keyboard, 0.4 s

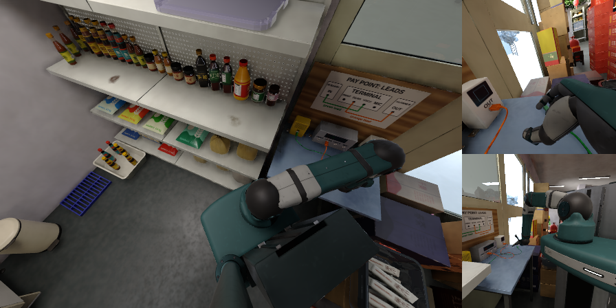R 735 807 349, 44 53 72, 85 0 -52, 27, tips 15 17 125, 15 76 126, 6 43 74. Base. Camera 867, 0 86 51, 100 0 0

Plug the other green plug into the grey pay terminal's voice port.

> d18 f11 s29 k1 e2
